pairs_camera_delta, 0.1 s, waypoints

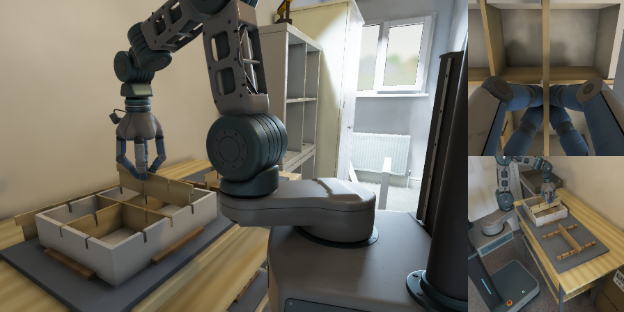R -236 44 688, -1 96 27, 97 -5 24, 6, tips 0 -13 156, 12 0 157, 0 13 157, -12 0 157. Base. Camera 1189, -1 -97 -23

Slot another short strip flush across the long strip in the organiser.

position x=+2 y=+19 z=+4 rotation rx=+0.9 ry=-0.4 rz=+1.6 grip=-6 thumb thumb_x=+0 thumb_y=+21 thumb_z=-14 index index_x=-36 index_y=+1 index_z=-28 middle middle_x=+0 middle_y=-36 middle_z=-28 ring ring_x=+36 ring_y=+1 ring_z=-27 | base forward=+1 left=+0 turn_left=+0.0
